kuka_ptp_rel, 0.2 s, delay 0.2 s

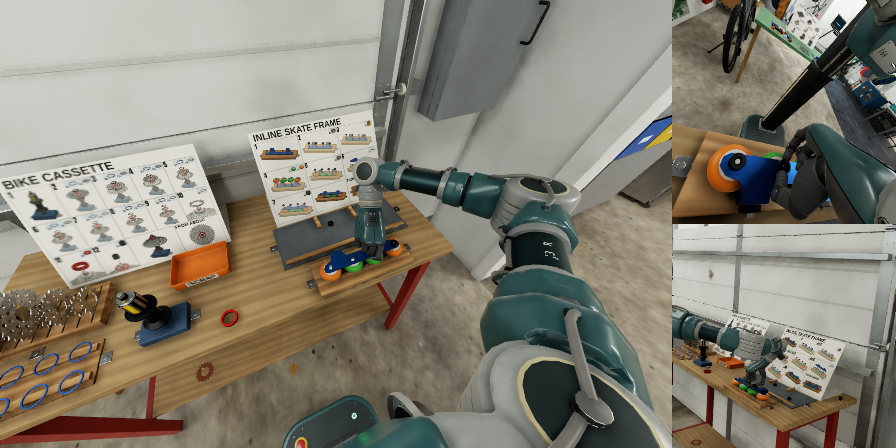R joints 76 58 -88 90 112 -102 -125, 425 -271 52, -1 -1 -100, -92 38 0, 7, tips 18 32 106, 19 62 108, 6 45 63, -10 43 55, -22 42 51. Torso joints 706. Base. Head -23 48. Camera 126 -35 575, 62 -26 -74, -39 -92 0

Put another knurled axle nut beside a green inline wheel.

PTP_REL {A1 0.36, A2 6.66, A3 -1.82, A4 4.90, A5 2.78, A6 14.16, A7 16.36}
GRIP(0.0)
SET_torso({t1 -2.0})
